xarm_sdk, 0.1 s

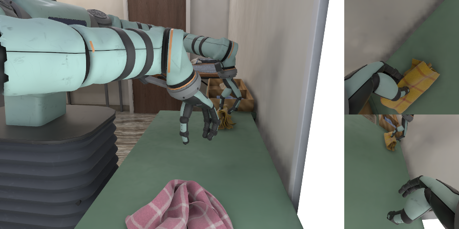R 459 -146 89, -4 -4 -100, 70 71 -6, 46, tips 13 10 104, 18 69 105, 3 69 105. L 528 223 44, -48 -4 -88, -88 0 48, 3, tips 13 -34 103, 18 -49 104, 3 -50 104. Base. Camera 489 -668 297, -15 95 -29, 99 15 -1
right.set_servo_cartesian([459.3, -146.3, 89.1, -176.7, -0.2, 135.6])
right.set_gripper_position(484)
right.move_thumb(13.0, 10.4, 104.2)
right.move_index(17.9, 68.8, 105.2)
right.move_middle(3.1, 68.9, 104.8)
left.set_servo_cartesian([528.1, 223.5, 44.3, 151.4, -2.0, -89.2])
left.set_gripper_position(35)
left.move_thumb(12.6, -33.9, 103.0)
left.move_index(17.5, -49.2, 104.3)
left.move_middle(3.1, -50.5, 104.0)
base.move(0.0, 0.0, 0.0)

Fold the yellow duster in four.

right.set_servo_cartesian([459.5, -146.3, 88.9, -176.7, -0.2, 135.6])
right.set_gripper_position(482)
right.move_thumb(12.6, 11.0, 104.2)
right.move_index(17.9, 68.4, 105.2)
right.move_middle(3.1, 69.0, 104.8)
left.set_servo_cartesian([522.4, 223.5, 42.5, 150.1, -1.7, -89.5])
left.set_gripper_position(0)
left.move_thumb(14.1, -40.4, 100.5)
left.move_index(17.1, -44.3, 102.7)
left.move_middle(3.2, -49.0, 103.6)
base.move(0.0, -0.1, 0.0)
